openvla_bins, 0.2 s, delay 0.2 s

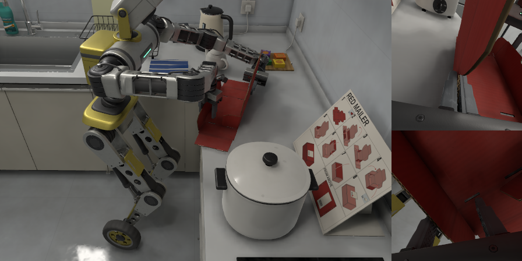R 50 -78 1415, 0 75 66, 79 41 -46, 56. L 252 -181 1531, -35 77 -53, -94 -30 17, 2. Base. Camera 896, 2 -77 -64

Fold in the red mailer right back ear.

128 122 135 128 115 117 129 128 128 128 128 128 128 0 128 128 128
